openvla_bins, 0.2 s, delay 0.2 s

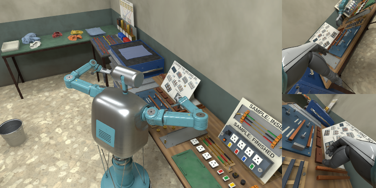R 311 97 1774, 3 62 78, 0 -78 62, 22, tips 15 28 124, 21 65 125, 4 66 125. L -286 -131 1978, 29 79 54, -96 22 20, 96, tips 15 12 123, 21 -106 124, 4 -106 125. Base. Camera 1198, -4 -82 -57

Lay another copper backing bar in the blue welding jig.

150 128 131 130 115 119 58 128 128 128 128 128 128 128 128 128 128 128 128 128 128 128 255 128 128 128 128 128 128 128 128 128 128 128 128
